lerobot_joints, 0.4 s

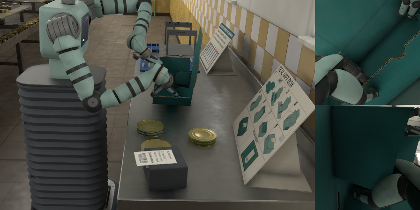R joints 22 17 -7 101 74 -81 -71, 528 -133 36, 71 7 -70, -11 99 -1, 0, tips 22 34 104, 18 45 105, 3 40 103. L joints 98 37 -107 120 65 -87 145, 429 44 62, 7 1 -100, -100 3 -7, 0, tips 13 -32 104, 17 -42 105, 3 -44 105. Torso joints 297. Base. Camera 380 -1629 610, 3 92 -39, 100 -2 3
{"right_j1.pos": 22.3, "right_j2.pos": 16.6, "right_j3.pos": -6.6, "right_j4.pos": 101.4, "right_j5.pos": 74.4, "right_j6.pos": -81.0, "right_j7.pos": -70.7, "right_grip.pos": 0, "right_thumb_x.pos": 21.6, "right_thumb_y.pos": 34.2, "right_thumb_z.pos": 103.5, "right_index_x.pos": 17.9, "right_index_y.pos": 45.2, "right_index_z.pos": 105.3, "right_middle_x.pos": 3.5, "right_middle_y.pos": 40.0, "right_middle_z.pos": 103.2, "left_j1.pos": 98.2, "left_j2.pos": 36.9, "left_j3.pos": -107.2, "left_j4.pos": 120.3, "left_j5.pos": 64.8, "left_j6.pos": -87.4, "left_j7.pos": 145.1, "left_grip.pos": 0, "left_thumb_x.pos": 12.8, "left_thumb_y.pos": -31.8, "left_thumb_z.pos": 104.0, "left_index_x.pos": 17.4, "left_index_y.pos": -41.9, "left_index_z.pos": 105.3, "left_middle_x.pos": 2.9, "left_middle_y.pos": -43.6, "left_middle_z.pos": 105.1, "t1.pos": 297.3, "forward.pos": 0.0, "left.pos": 0.0, "turn_left.pos": 0.0}

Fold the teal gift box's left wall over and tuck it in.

{"right_j1.pos": 17.7, "right_j2.pos": 14.3, "right_j3.pos": -5.5, "right_j4.pos": 102.9, "right_j5.pos": 71.9, "right_j6.pos": -72.5, "right_j7.pos": -82.0, "right_grip.pos": 0, "right_thumb_x.pos": 14.3, "right_thumb_y.pos": 47.2, "right_thumb_z.pos": 99.0, "right_index_x.pos": 16.7, "right_index_y.pos": 34.3, "right_index_z.pos": 100.9, "right_middle_x.pos": 3.6, "right_middle_y.pos": 38.9, "right_middle_z.pos": 102.4, "left_j1.pos": 98.4, "left_j2.pos": 36.8, "left_j3.pos": -107.1, "left_j4.pos": 120.2, "left_j5.pos": 65.1, "left_j6.pos": -87.5, "left_j7.pos": 145.2, "left_grip.pos": 0, "left_thumb_x.pos": 12.7, "left_thumb_y.pos": -30.6, "left_thumb_z.pos": 104.0, "left_index_x.pos": 17.6, "left_index_y.pos": -42.9, "left_index_z.pos": 105.3, "left_middle_x.pos": 2.9, "left_middle_y.pos": -44.6, "left_middle_z.pos": 105.1, "t1.pos": 296.3, "forward.pos": -0.2, "left.pos": -0.1, "turn_left.pos": 0.0}
